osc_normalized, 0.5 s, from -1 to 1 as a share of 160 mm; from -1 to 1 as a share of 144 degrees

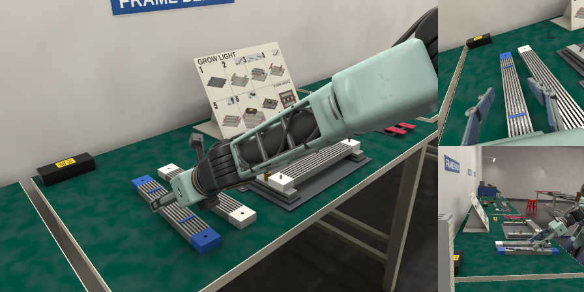R 572 392 859, 78 -5 -62, -5 -100 1, 86. Base. Camera -24 723 1302, 71 -56 -43, -63 -77 -5

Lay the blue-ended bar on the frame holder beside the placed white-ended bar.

[0.129, 0.002, -0.162, 0.000, 0.000, 0.000, -0.25, 0.000, 0.000, 0.000]
